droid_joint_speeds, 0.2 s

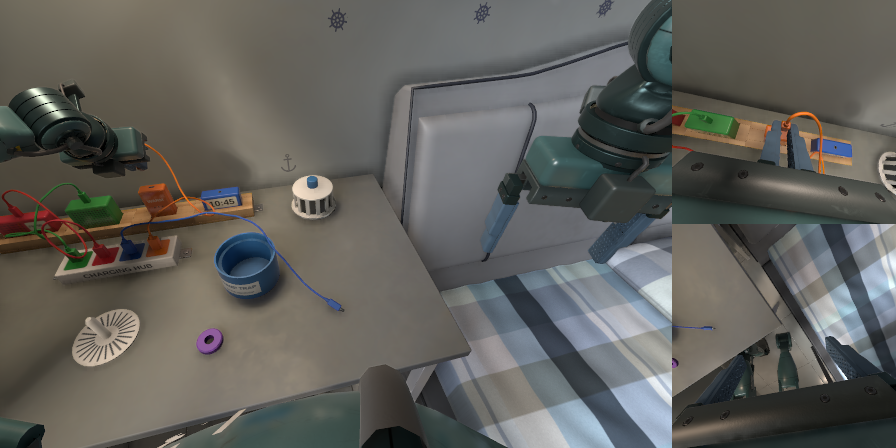R joints 109 52 -90 120 -72 97 -111, 369 -193 996, 0 0 -100, 0 -100 0, 110. L joints 98 76 -102 100 -123 58 -123, 558 469 926, 64 24 -73, 35 -94 0, 10. Torso joints 318. Base. Camera 111 11 1250, 71 10 -69, 14 -99 0

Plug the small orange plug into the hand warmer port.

[0.00, 0.00, 0.00, 0.00, 0.00, 0.00, 0.00, 0.00, 0.00, 0.00, 0.00, 0.00, 0.00, 0.00, 0.00, 1.00, 0.000, 0.000, 0.000, 0.00]
